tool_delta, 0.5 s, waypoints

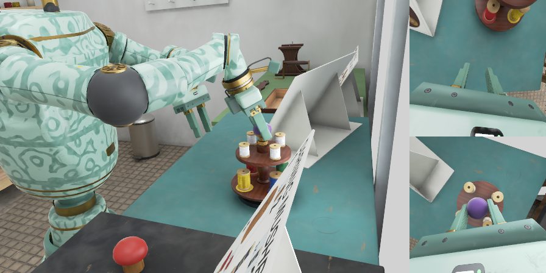R 110 295 744, 37 93 7, 17 1 -99, 43. L -37 339 897, 27 94 -20, -59 0 -81, 37. Base. Camera 472, -3 37 93, 100 9 0

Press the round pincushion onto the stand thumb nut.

R500501500500500500515 L500500500 B500500500
